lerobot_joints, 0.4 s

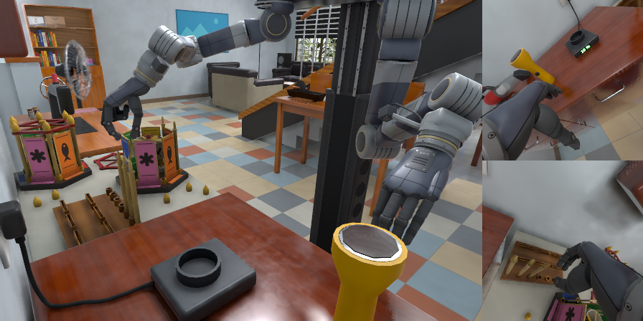R joints 33 74 -85 83 37 -80 71, 612 -173 973, 2 -1 -100, 94 -34 3, 20, tips 15 30 125, 23 64 125, 6 64 126, -10 40 66, -22 39 59. L joints 28 1 22 117 27 -92 -43, 351 379 893, 0 0 -100, -100 0 0, 96, tips 15 12 123, 21 -106 124, 4 -106 125, -13 -107 122, -28 -104 102. Torso joints 622. Base. Camera 829 547 1181, -59 -72 -37, -78 63 1
{"right_j1.pos": 33.0, "right_j2.pos": 73.7, "right_j3.pos": -84.7, "right_j4.pos": 83.2, "right_j5.pos": 36.6, "right_j6.pos": -79.7, "right_j7.pos": 71.3, "right_grip.pos": 20, "right_thumb_x.pos": 14.6, "right_thumb_y.pos": 29.6, "right_thumb_z.pos": 124.7, "right_index_x.pos": 23.5, "right_index_y.pos": 64.4, "right_index_z.pos": 125.1, "right_middle_x.pos": 6.2, "right_middle_y.pos": 64.2, "right_middle_z.pos": 125.6, "right_ring_x.pos": -9.5, "right_ring_y.pos": 40.1, "right_ring_z.pos": 66.0, "right_little_x.pos": -21.6, "right_little_y.pos": 39.4, "right_little_z.pos": 59.2, "left_j1.pos": 28.1, "left_j2.pos": 1.1, "left_j3.pos": 22.0, "left_j4.pos": 117.1, "left_j5.pos": 27.1, "left_j6.pos": -92.1, "left_j7.pos": -42.8, "left_grip.pos": 100, "left_thumb_x.pos": 15.1, "left_thumb_y.pos": 12.0, "left_thumb_z.pos": 123.1, "left_index_x.pos": 21.1, "left_index_y.pos": -105.7, "left_index_z.pos": 124.2, "left_middle_x.pos": 4.0, "left_middle_y.pos": -106.2, "left_middle_z.pos": 125.3, "left_ring_x.pos": -12.5, "left_ring_y.pos": -106.9, "left_ring_z.pos": 121.5, "left_little_x.pos": -28.1, "left_little_y.pos": -104.4, "left_little_z.pos": 102.2, "t1.pos": 622.3, "forward.pos": 0.0, "left.pos": 0.0, "turn_left.pos": 0.0}

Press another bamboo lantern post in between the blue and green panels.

{"right_j1.pos": 27.2, "right_j2.pos": 73.6, "right_j3.pos": -84.8, "right_j4.pos": 75.0, "right_j5.pos": 36.1, "right_j6.pos": -76.3, "right_j7.pos": 71.3, "right_grip.pos": 20, "right_thumb_x.pos": 14.8, "right_thumb_y.pos": 29.6, "right_thumb_z.pos": 124.7, "right_index_x.pos": 23.5, "right_index_y.pos": 64.4, "right_index_z.pos": 125.6, "right_middle_x.pos": 6.2, "right_middle_y.pos": 64.3, "right_middle_z.pos": 125.6, "right_ring_x.pos": -9.5, "right_ring_y.pos": 40.1, "right_ring_z.pos": 66.1, "right_little_x.pos": -21.3, "right_little_y.pos": 39.0, "right_little_z.pos": 58.8, "left_j1.pos": 28.1, "left_j2.pos": 0.9, "left_j3.pos": 22.0, "left_j4.pos": 117.0, "left_j5.pos": 27.2, "left_j6.pos": -91.9, "left_j7.pos": -42.9, "left_grip.pos": 100, "left_thumb_x.pos": 15.1, "left_thumb_y.pos": 12.0, "left_thumb_z.pos": 123.1, "left_index_x.pos": 21.1, "left_index_y.pos": -105.7, "left_index_z.pos": 124.2, "left_middle_x.pos": 4.0, "left_middle_y.pos": -106.2, "left_middle_z.pos": 125.3, "left_ring_x.pos": -12.5, "left_ring_y.pos": -106.9, "left_ring_z.pos": 121.5, "left_little_x.pos": -28.1, "left_little_y.pos": -104.4, "left_little_z.pos": 102.2, "t1.pos": 623.6, "forward.pos": 0.0, "left.pos": -0.2, "turn_left.pos": 0.0}
